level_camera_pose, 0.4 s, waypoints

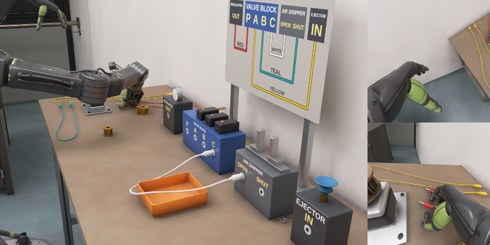R -251 510 1518, -42 91 5, 13 0 99, 18, tips 17 23 106, 17 70 108, 6 43 75, -10 40 67, -21 39 59. L -593 222 1785, 0 100 0, -82 0 -57, 96, tips 15 12 123, 21 -106 124, 4 -106 125, -13 -107 122, -28 -104 102. Base. Camera 508, 0 36 93, 100 0 0
R437627630458591505513500599018t500500500i500500500m500500500r500500500l500500500 L352555696500600500418500443096t500500500i500500500m500500500r500500500l500500500 B500500500

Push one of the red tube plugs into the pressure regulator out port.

R437629630458590505513500599014t500501500i500497500
